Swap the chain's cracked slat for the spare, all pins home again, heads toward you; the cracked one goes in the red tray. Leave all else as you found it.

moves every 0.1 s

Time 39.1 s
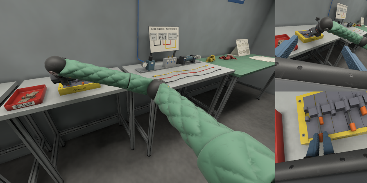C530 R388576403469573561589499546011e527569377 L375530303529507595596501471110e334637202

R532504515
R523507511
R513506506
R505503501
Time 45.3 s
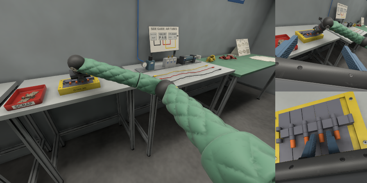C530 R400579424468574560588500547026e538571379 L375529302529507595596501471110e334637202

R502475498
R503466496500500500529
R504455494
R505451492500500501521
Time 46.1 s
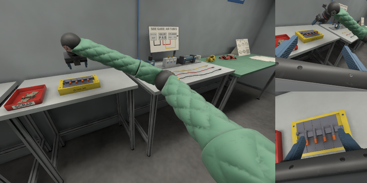C530 R401553421468573560588501547080e537558379 L375529303529507595596501471110e334637202

hold
hold
hold
R501498499
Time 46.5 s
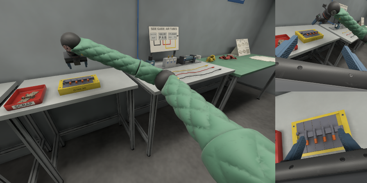C530 R401553421468573560588501547080e537558379 L375529302529507595596501471110e334637202

R501498499
hold
hold
hold
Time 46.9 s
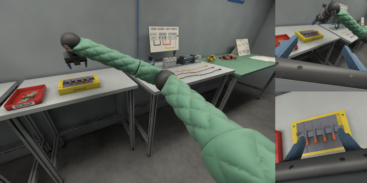C530 R401553421468573560588501547080e537558379 L375529302529507595596501471110e334637202

hold
hold
hold
hold
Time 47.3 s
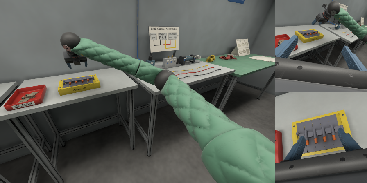C530 R401553421468573560588501547080e537558379 L375529302529507595596501471110e334637202

done
